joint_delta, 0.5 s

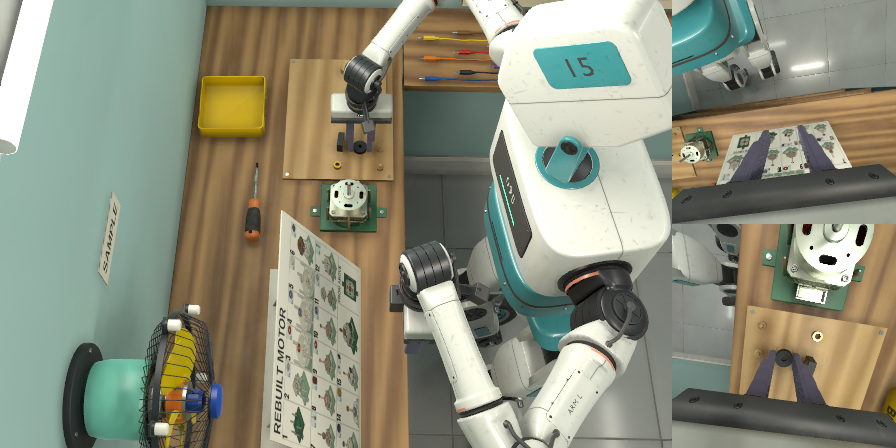R joints 78 82 -101 122 -104 72 -39, 334 -373 16, 0 0 -100, 99 -15 0, 30. L joints 109 48 -79 121 -66 104 -111, 339 177 283, 0 0 -100, 16 99 0, 51. Torso joints 372. Base. Camera 526 628 1578, -6 -46 -89, -99 14 -1

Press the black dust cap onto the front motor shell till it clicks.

R545493552532553583523489 L500500500499500500499500 B500500500
